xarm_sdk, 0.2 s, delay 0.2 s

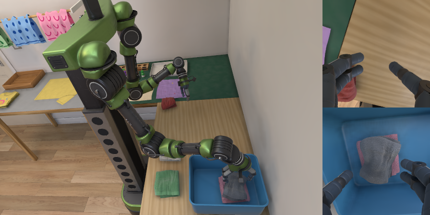R 586 -387 146, 0 0 -100, -100 0 0, 79, tips 0 -48 145, 12 48 147, -12 48 147. L 349 242 111, 3 -7 -100, 33 -94 7, 42, tips 0 30 145, 12 -29 147, -12 -29 147. Base. Camera 446 -897 1062, -18 73 -66, 98 9 -17
right.set_servo_cartesian([585.6, -387.2, 146.4, -179.9, -0.1, -89.9])
right.set_gripper_position(532)
right.move_thumb(0.0, -48.3, 145.3)
right.move_index(11.5, 48.0, 146.7)
right.move_middle(-11.5, 47.6, 146.6)
left.set_servo_cartesian([349.5, 242.4, 110.6, 175.8, 0.0, 19.6])
left.set_gripper_position(282)
left.move_thumb(0.0, 30.1, 145.3)
left.move_index(11.5, -28.5, 146.6)
left.move_middle(-11.5, -29.2, 146.7)
base.move(0.0, 0.0, 0.0)

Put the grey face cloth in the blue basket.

right.set_servo_cartesian([593.6, -374.1, 132.2, -179.9, -0.1, -89.9])
right.set_gripper_position(434)
right.move_thumb(0.0, -39.9, 145.3)
right.move_index(11.5, 40.8, 146.7)
right.move_middle(-11.5, 40.4, 146.6)
left.set_servo_cartesian([349.5, 242.7, 110.5, 175.8, 0.0, 19.6])
left.set_gripper_position(285)
left.move_thumb(0.0, 30.8, 145.4)
left.move_index(11.5, -29.4, 146.8)
left.move_middle(-11.5, -29.3, 146.7)
